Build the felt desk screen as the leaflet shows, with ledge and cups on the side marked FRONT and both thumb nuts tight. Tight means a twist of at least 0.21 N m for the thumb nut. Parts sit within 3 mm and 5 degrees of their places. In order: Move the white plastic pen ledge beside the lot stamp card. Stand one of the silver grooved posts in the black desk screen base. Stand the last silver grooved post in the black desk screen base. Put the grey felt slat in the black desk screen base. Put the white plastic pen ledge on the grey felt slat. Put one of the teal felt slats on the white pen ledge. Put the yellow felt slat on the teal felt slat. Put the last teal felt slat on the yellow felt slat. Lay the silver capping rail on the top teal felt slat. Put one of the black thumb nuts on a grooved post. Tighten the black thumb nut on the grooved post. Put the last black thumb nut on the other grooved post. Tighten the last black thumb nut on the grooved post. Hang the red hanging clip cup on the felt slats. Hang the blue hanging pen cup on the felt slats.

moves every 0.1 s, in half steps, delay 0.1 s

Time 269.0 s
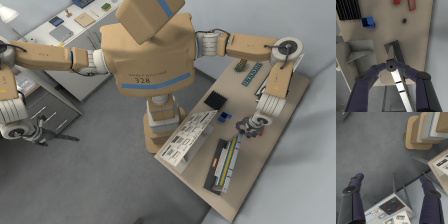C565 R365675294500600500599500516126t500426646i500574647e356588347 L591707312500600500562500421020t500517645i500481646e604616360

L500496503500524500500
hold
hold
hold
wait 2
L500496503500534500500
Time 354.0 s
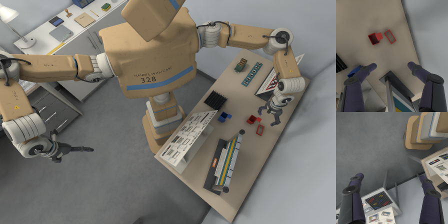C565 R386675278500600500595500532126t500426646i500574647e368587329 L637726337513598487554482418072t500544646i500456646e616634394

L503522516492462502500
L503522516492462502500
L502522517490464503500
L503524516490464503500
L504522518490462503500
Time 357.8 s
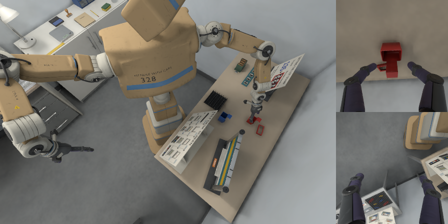C565 R386675278500600500595500532126t500426646i500574647e368587329 L643770357528593475567500574072t500544646i500456646e612658403

L498534501
L498526501
L499516503
hold
L498500501
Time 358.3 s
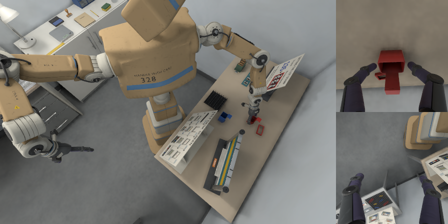C565 R386675278500600500595500532126t500426646i500574647e368587329 L643778357528593475567500574072t500544646i500456646e610664400

hold
hold
hold
hold
L501496502
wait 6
Lt500495500i500505500
hold
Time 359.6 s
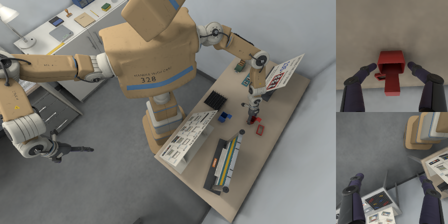C565 R386675278500600500595500532126t500426646i500574647e368587329 L644778357528593475567500574070t500544646i500457646e609664400

Lt500495500i500505500
Lt500495500i500505500
Lt500495500i500505500
Lt500495500i500505500
Lt500495500i500505500
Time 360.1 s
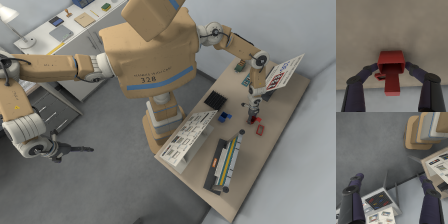C565 R386675278500600500595500532126t500426646i500574647e368587329 L644778357528593475567500574054t500535646i500464646e609664400

Lt500496500i500505500
Lt500488498i500519496
Lt500475493i500537487
Lt500464486i500550476
hold
Lt500463485i500550475
hold
Li500551475
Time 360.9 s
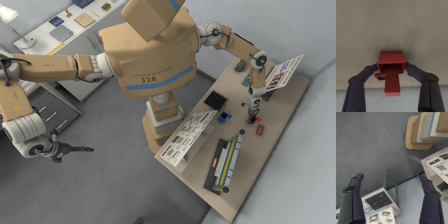C565 R386675278500600500595500532126t500426646i500574647e368587329 L644778357528593475567500574049t500532645i500467646e609664400

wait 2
L498476501
L496456497
L486444494497498499500
L472440487
L453432476495498498500
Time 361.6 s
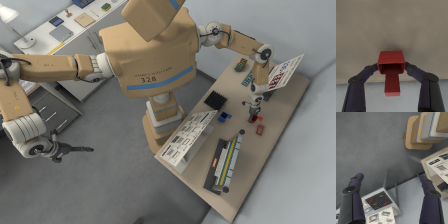C565 R386675279500600500595500532126t500426646i500574647e368587329 L641768355529592474566500575049t500532645i500467646e613656405

L435424467493496499500
L427422464491496500500
L425420460491496500500
L425424463494494501500
L419426461496492500500
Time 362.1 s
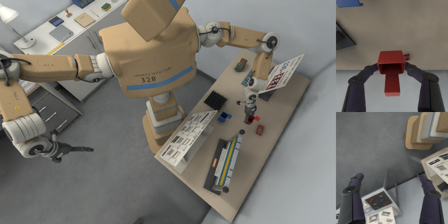C565 R386675279500600500595500532126t500426646i500574647e368587329 L622748345531590469563506578049t500532645i500467646e616648409

L418432464498488501500e496490442
L411434463500486500500
L409438464503484501500
L405440464505480502500e463486358
L408442465505478502500e442454342
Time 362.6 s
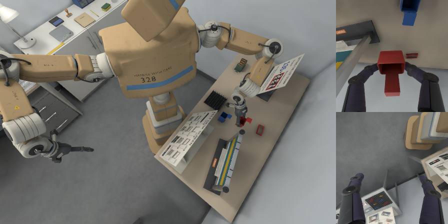C565 R386675278500600500595500532126t500426646i500574647e368587329 L599731336533590472552507585049t500532645i500467646e612646386

L409442464506480499500e421420340
L412440460506480499500e405404353
L418446455508482498500e395412384
L425456436509488500500e400424413
L437468419507494501500e401438432
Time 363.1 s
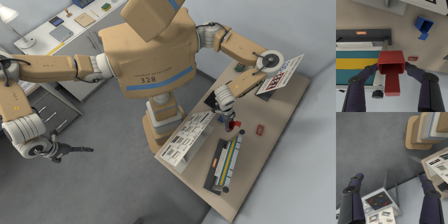C565 R386675278500600500595500532126t500426646i500574647e368587329 L577717323537591482539503592049t500532645i500467646e589624353

L455480411505500502500e415456452
L468486411504504505500
L482492431
L497498453501504502500
L512502470
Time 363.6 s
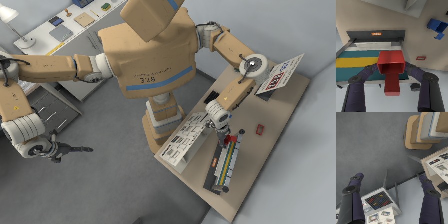C565 R386675278500600500595500532126t500426646i500574647e368587329 L569715302535593485540499591049t500532645i500467646e574620345

L522504481
L525504488
L520504495
L511502499500500500500
hold
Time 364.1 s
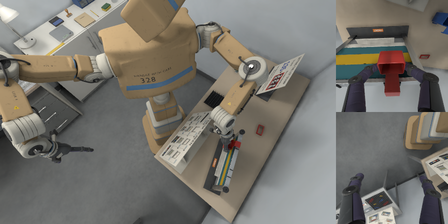C565 R386675278500600500595500532126t500426646i500574647e368587329 L574717298535593485541499591049t500532645i500467646e575622345

hold
hold
L502496504
hold
L504496505
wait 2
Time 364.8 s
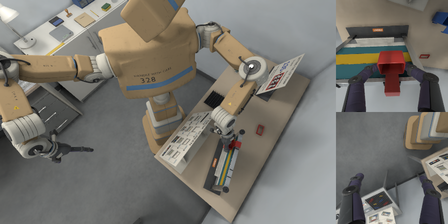C565 R386675278500600500595500532126t500426646i500574647e368587329 L574716298535593485541499591049t500532645i500467646e575622345

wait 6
L504500503
L505502502
L507504501
L506506499498502501500
L506504499
L505502502
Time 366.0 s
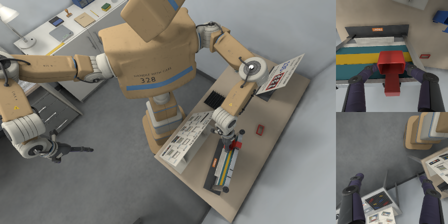C565 R386675278500600500595500532126t500426646i500574647e368587329 L575718298534593484542500591049t500532645i500467646e576623345

L504504503
L502506504
L502506504
L502504504
L501504502
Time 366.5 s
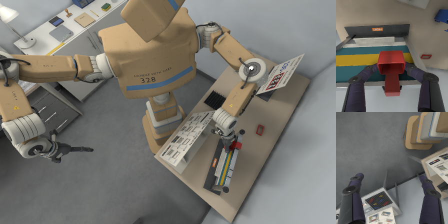C565 R386675278500600500595500532126t500426646i500574647e368587329 L576720297534593484542500591049t500532645i500467646e576624345

L499504503
L500502504
L502500504
hold
hold
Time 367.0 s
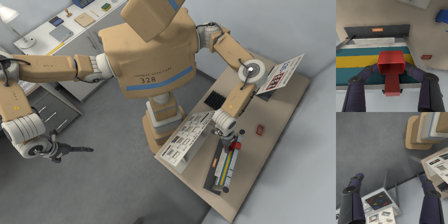C565 R386675278500600500595500532126t500426646i500574647e368587329 L576721297534593484542500591049t500532645i500467646e576625345

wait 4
L500502504
L500506504
hold
hold
hold
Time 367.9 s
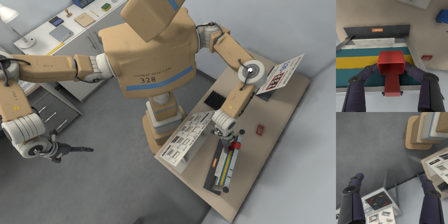C565 R386675278500600500595500532126t500426646i500574647e368587329 L575722297534593484542500591050t500533645i500466646e576626345

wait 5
Lt500481495i500529492
Lt500501500i500501500
Lt500502500i500498500
Lt500504500i500496500
Lt500510500i500491500
Lt500513500i500488500
Lt500509500i500492500
Lt500503500
